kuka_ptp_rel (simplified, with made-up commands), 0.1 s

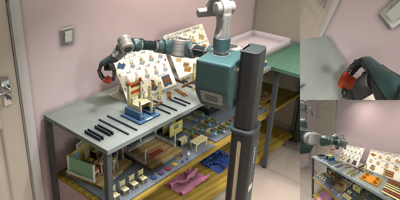R joints 83 17 -74 84 49 -83 52, 646 50 176, 2 -6 -100, 98 18 1, 45, tips 15 16 125, 23 76 125, 6 75 126, -10 41 65, -21 39 58. Torso joints 658. Base. Camera -649 1665 1037, 49 -76 -43, -84 -54 1

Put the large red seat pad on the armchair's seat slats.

PTP_REL {A1 0.70, A2 0.85, A3 0.34, A4 2.49, A5 1.94, A6 0.15, A7 -2.44}
GRIP(40.9)
